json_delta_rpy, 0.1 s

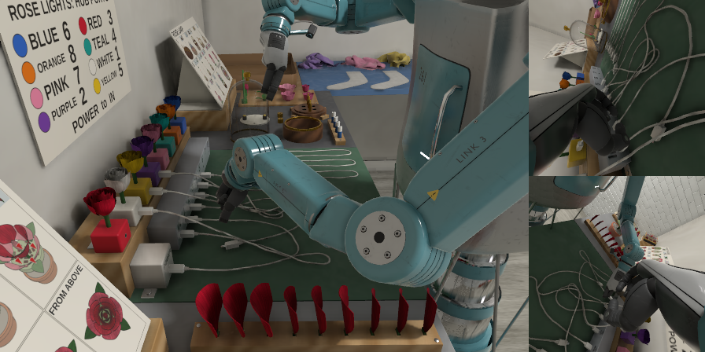R 399 -219 257, 25 -1 -97, 0 100 -1, 9, tips 18 30 106, 18 64 108, 6 44 74. L 502 -62 58, 46 6 -89, -12 99 0, 8, tips 17 -30 106, 18 -63 108, 6 -44 74. Base. Camera 388 608 512, 3 -88 -48, -100 -1 -3

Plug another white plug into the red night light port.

{"right": {"grip": 0.10}}
